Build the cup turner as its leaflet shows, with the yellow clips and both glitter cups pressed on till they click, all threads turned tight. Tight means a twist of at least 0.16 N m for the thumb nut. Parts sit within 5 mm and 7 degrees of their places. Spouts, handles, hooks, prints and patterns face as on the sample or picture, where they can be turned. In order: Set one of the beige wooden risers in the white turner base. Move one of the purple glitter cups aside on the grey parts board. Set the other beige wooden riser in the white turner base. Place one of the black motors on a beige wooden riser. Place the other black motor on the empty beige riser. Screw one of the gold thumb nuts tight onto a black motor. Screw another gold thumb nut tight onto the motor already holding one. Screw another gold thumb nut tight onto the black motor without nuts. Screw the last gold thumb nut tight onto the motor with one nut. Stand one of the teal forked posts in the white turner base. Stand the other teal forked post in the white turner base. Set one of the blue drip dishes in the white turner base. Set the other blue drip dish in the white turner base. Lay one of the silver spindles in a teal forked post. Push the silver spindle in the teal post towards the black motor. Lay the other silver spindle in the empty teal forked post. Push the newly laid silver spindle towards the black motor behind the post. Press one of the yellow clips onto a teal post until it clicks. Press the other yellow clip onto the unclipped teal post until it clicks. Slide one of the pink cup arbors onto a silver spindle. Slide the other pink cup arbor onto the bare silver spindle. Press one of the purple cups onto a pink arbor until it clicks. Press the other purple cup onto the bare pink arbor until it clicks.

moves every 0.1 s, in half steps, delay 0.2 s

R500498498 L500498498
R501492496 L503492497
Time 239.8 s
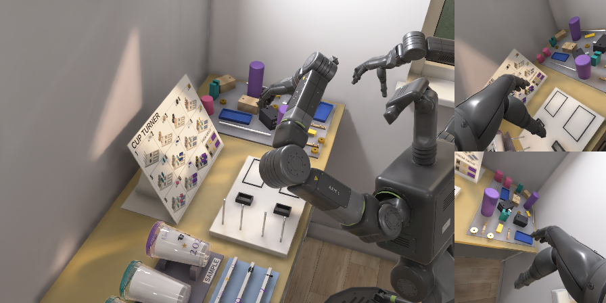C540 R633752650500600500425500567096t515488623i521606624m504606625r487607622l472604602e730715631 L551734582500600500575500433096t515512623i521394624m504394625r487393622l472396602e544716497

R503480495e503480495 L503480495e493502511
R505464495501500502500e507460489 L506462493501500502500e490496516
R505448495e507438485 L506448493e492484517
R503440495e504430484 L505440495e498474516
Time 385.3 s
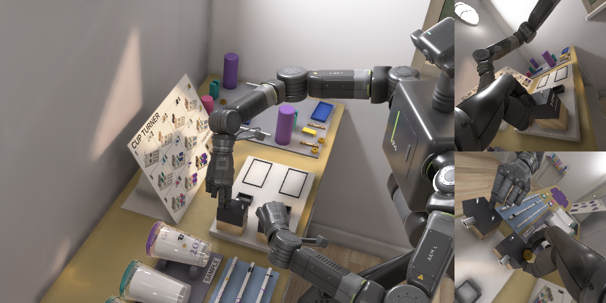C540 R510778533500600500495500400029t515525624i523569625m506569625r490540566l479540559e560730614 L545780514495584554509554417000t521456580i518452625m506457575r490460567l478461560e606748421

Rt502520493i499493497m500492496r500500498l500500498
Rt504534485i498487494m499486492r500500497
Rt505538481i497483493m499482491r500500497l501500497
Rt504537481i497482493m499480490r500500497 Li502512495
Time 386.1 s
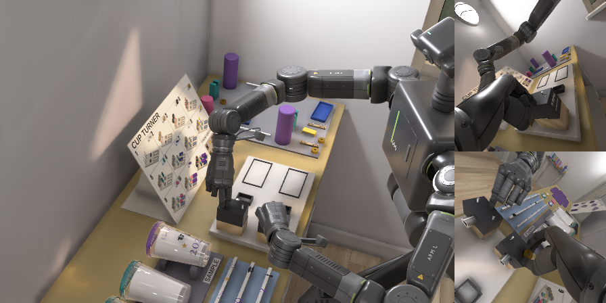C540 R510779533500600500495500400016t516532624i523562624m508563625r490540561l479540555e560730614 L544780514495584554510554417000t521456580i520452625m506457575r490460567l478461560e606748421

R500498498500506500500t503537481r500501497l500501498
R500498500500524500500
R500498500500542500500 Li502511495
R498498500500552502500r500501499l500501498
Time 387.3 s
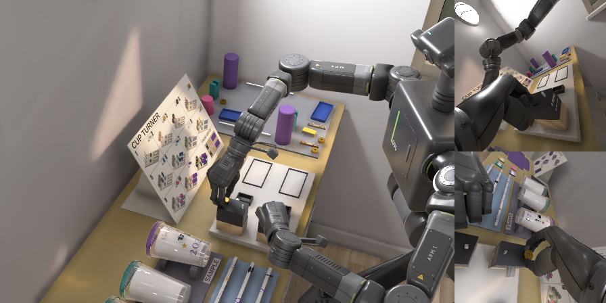C540 R511779533500600500431500428015t510532623i525559624m509564625r490542556l478542551e561724621 L545780514496584554509555417000t521456580i518452624m506457575r490460567l478461560e606748421

R494498501500556500500t514536482i496485494m501481491r500501500
R495498503500556500500e492494472
R495498503502552500500
R495498503502540500500
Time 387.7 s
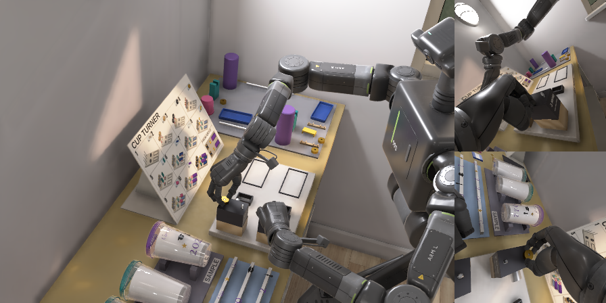C540 R511779532501600499410500456014t510533623i524561625m504562625r490543556l478542551e561724618 L545780514496584554509555417000t521456580i517453624m506457575r490460567l478461560e606748421

R495498503502528500500t514535483m500482491
R498500501500498500500
Li503513495
hold
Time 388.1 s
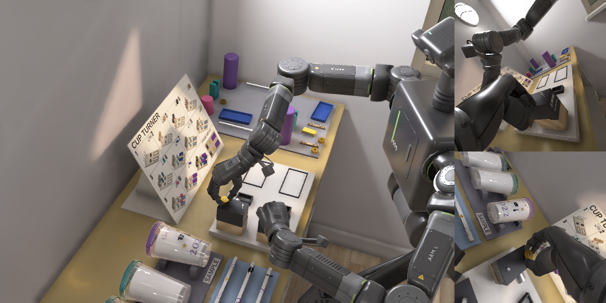C540 R511779532500600500402500478014t510532623i524561625m504562625r490543556l478542551e560723614 L545780514496584555509555417000t521456580i517452624m506457575r490460567l478461560e606748421

Li503513494
Li502511495
Rt512531486i497487494m501485492
Rt505514496i499494498m501494497
Rt500499500i500501500m500501500
hold
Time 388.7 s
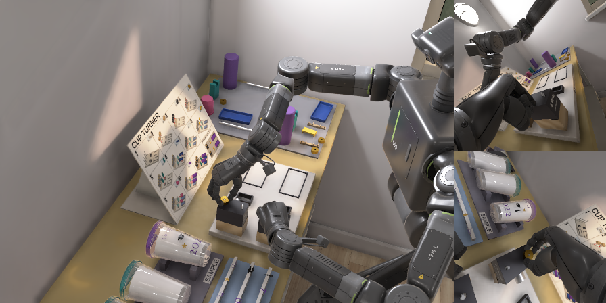C540 R511779532500600500404500472014t512532623i524561625m504562625r490543556l478542551e560724615 L545780514495584554509555417000t521456580i517453624m506457575r490460567l478461560e606748421

Rt500499500i500502500m500501500
R500500502t501499500i500502500m500502500
Rt501496500i500504500m500505500
Rt502489500i500511500m501510500r500499502l500499501
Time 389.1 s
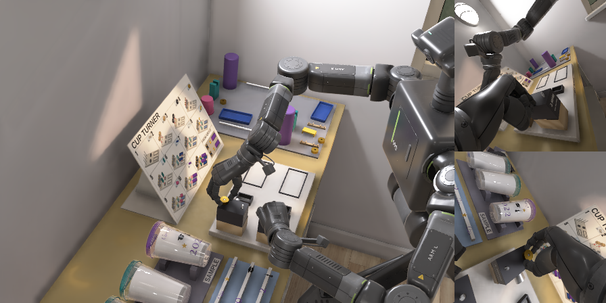C540 R511779532500600500404500473019t511529624i524564625m504564625r490543556l478542551e560724615 L545780514496584554509555417000t521456580i517453624m506457575r490460567l478461560e606748421

Rt502490500i499511500m502508500r500498506l500498505
Rt502494500i499506500r500498504l500498504
Rr500498507l501499506
Rm501501500
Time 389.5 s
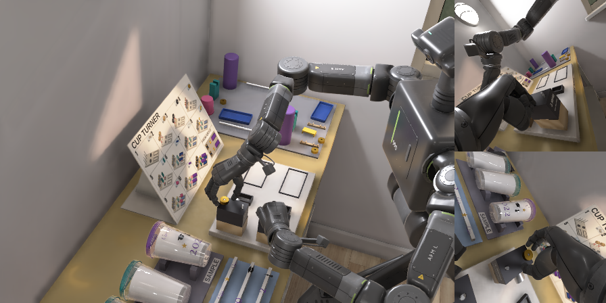C540 R511779532500600500404500473039t513520624i524574625m505573625r490541559l478540553e560724615 L545780514496584554509555417000t521456580i517453624m506457575r490460567l478461560e606748421

Rr500500505l501500504
Rr500500502
hold
hold
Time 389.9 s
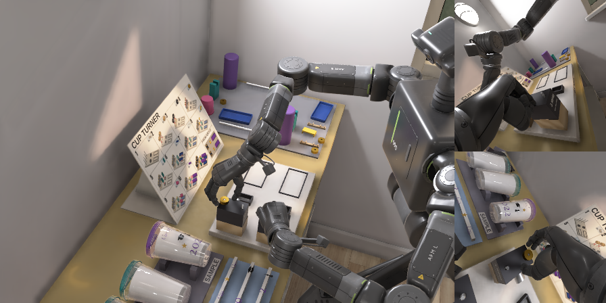C540 R511779532500600500404500473040t514519624i523574625m506574625r490540565l479539559e560724615 L545780514496584554509555417000t521456580i517453624m506457575r490460567l478461560e606748421

hold
hold
R498502500
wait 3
R500478502
R501456506
R505436524498508501500
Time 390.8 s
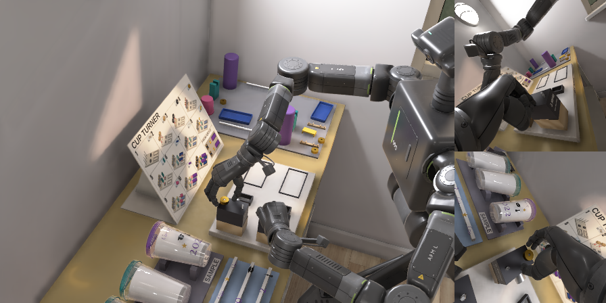C540 R511779532500600500404500473040t514519624i523574625m506574625r490540566l479539559e560724614 L545780514496584554509555417000t521456580i517453624m506457575r490460567l478461560e606748421

R512442548498518501500e508464537
R519466576498530501500
R525498598498538500500
R529520607498542500500
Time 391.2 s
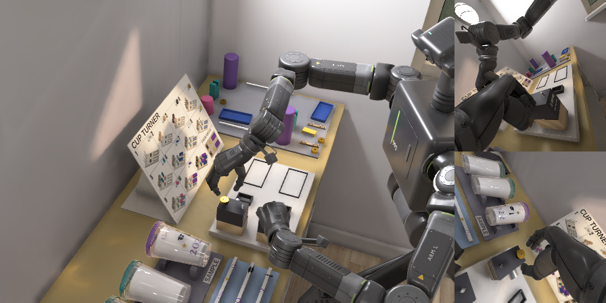C540 R512769536499600499403499478040t514519624i523574625m506574625r490540566l479539559e560719618 L545780514496584555509555417000t521456580i517452624m506457575r490460567l478461560e606748421

R528522609498542501500
R529522607498542501500e535508570
R530522610498544501500e538506566 Li503512494
R529522607498544501500e540506565 Li503513494
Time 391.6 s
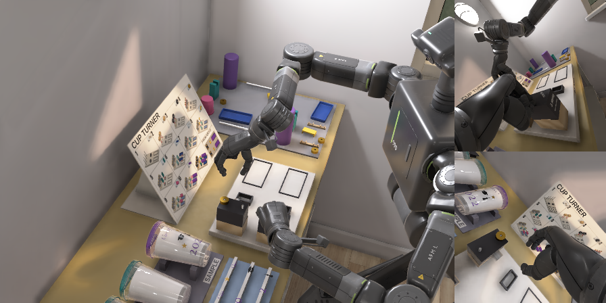C540 R517770555498600498400498503040t514519624i523574625m506574625r490540566l479539559e565720632 L545780514496584554509555417000t521456580i517453624m506457575r490460567l478461560e606748421

R528524609500542502500e543512561 Li503514494
R528524609500542502500e547512562
R526522609498542501500e550510559 Li503513494
R520522609498544501500e551508555 Li503511495
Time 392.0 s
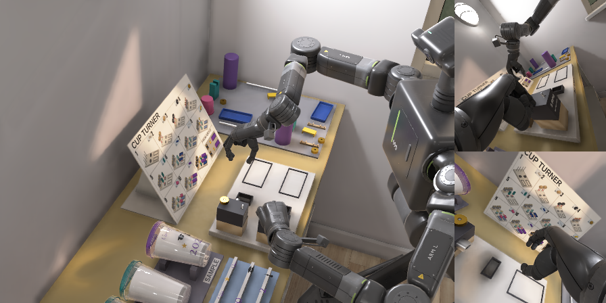C540 R523775576495600497405497532040t514519624i523574625m506574625r490540566l479539559e573721645 L545780514496584554509555417000t521456580i517453624m506457575r490460567l478461560e606748421

R515522612498544500500e553506553
R508522615498544500500e554504549
R504522616498542501500e555504546 Li502511495
R496522616500542502500e552502541
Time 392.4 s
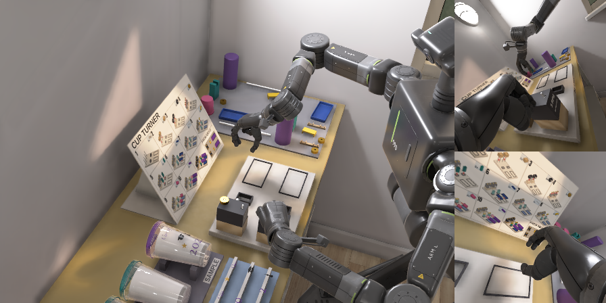C540 R527779597493600497418496557040t514519624i523574625m506574625r490540566l479539559e583723656 L545780514495584554509554417000t521456580i517454624m506457575r490460567l478461560e606748421

R491522619500542502500e548502534
R484520615498540501500e539500525
R479520616498540501500
R475518615498540501500
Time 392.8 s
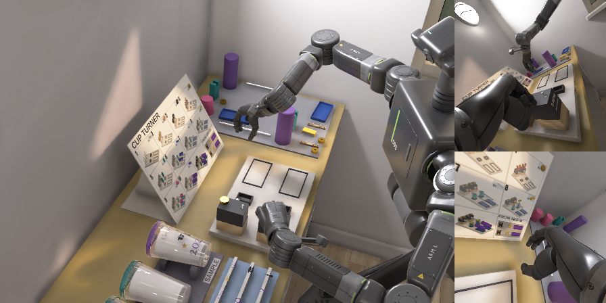C540 R527783620491600497437496578040t514519624i523574625m506574625r490540566l479539559e593723664 L544780514495584554510554417000t521456580i520453624m506457575r490460567l478461560e606748421

R473518619500540502500 Li499512494
R471518618500540502500
R472520615499538504500 Li500512494
R470518614499540504500e495502497
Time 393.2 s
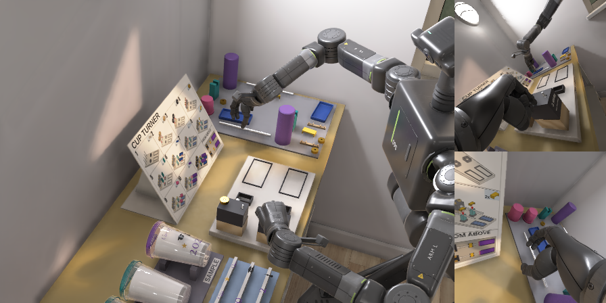C540 R523787643490599498460498592040t514519624i523574625m506574625r490540566l479539559e599724668 L544780514495584554510554417000t521456580i520453624m506457575r490460567l478461560e606748421

R469520616500540502500e489498493 Li503513494
R467518616500540502500
R469520616498538501500
R470516614497538503500 Li503511495
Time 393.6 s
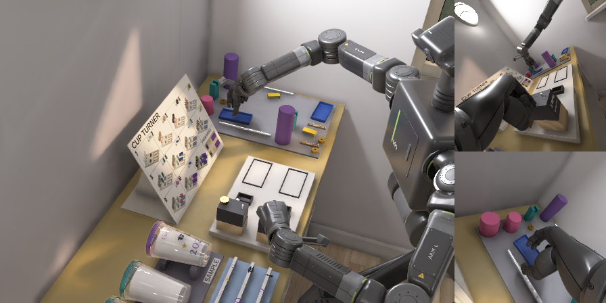C540 R517791665488599500485498599040t514519624i523574625m506574625r490540566l479539559e599725667 L545780514496584554509554417000t521456580i518455624m506457575r490460567l478461560e606748421

R470516612500538502500
R475516591500532502500 Li502510495
R481512565502522500500
R488506534502512500500
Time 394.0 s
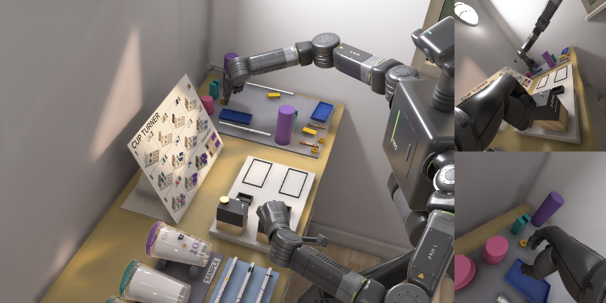C540 R512794688487599501511501599040t514519624i523574625m506574625r490540566l479539559e592727663 L545780515496584554509554417000t521456580i518455623m506457575r490460567l478461560e606748421

Li502509495
L501524496i502510495
hold
R500500498500500500500 Li502513494
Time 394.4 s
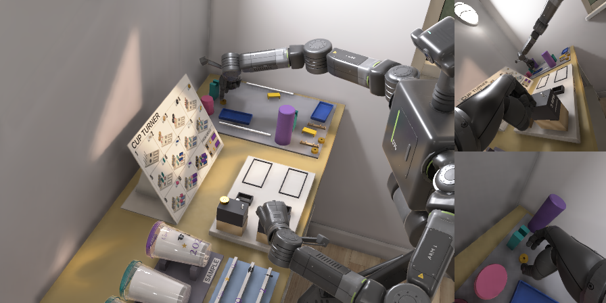C540 R509796697486599502521500598040t514519624i523574625m506574625r490540566l479539559e587730658 L545780514495584554509554417000t521456580i518454624m506457575r490460567l478461560e606748421

hold
R500508498 Li503513494
R502522499 Li504514494
R503536497
